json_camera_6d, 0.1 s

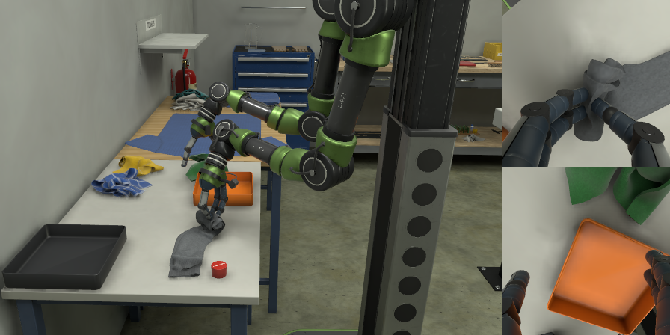R -166 -29 1626, -1 93 36, 87 -17 47, 126, tips 0 -75 145, 12 74 147, -12 74 146. L -113 135 1360, -3 93 36, -62 27 -74, 2, tips 0 13 146, 12 -6 148, -12 -5 148. Base. Camera 686, 1 -93 -37
{"right": {"position": [-0.166, -0.029, 1.626], "rotation": [-0.496, -0.319, 0.808, 0.868, -0.171, 0.466], "gripper": 0.126, "thumb": [0.000, -0.075, 0.145], "index": [0.012, 0.074, 0.147], "middle": [-0.012, 0.074, 0.146]}, "left": {"position": [-0.113, 0.135, 1.360], "rotation": [0.786, 0.241, -0.569, -0.618, 0.266, -0.740], "gripper": 0.002, "thumb": [0.000, 0.013, 0.146], "index": [0.012, -0.006, 0.148], "middle": [-0.012, -0.005, 0.148]}, "base": [0.000, 0.000, 0.000]}

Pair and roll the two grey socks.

{"right": {"position": [-0.166, -0.029, 1.627], "rotation": [-0.496, -0.319, 0.808, 0.868, -0.172, 0.465], "gripper": 0.126, "thumb": [0.000, -0.075, 0.145], "index": [0.012, 0.074, 0.147], "middle": [-0.012, 0.074, 0.146]}, "left": {"position": [-0.120, 0.134, 1.350], "rotation": [0.818, 0.225, -0.529, -0.571, 0.426, -0.702], "gripper": 0.000, "thumb": [0.000, -0.003, 0.139], "index": [0.012, 0.006, 0.142], "middle": [-0.012, 0.008, 0.141]}, "base": [0.000, 0.000, 0.000]}
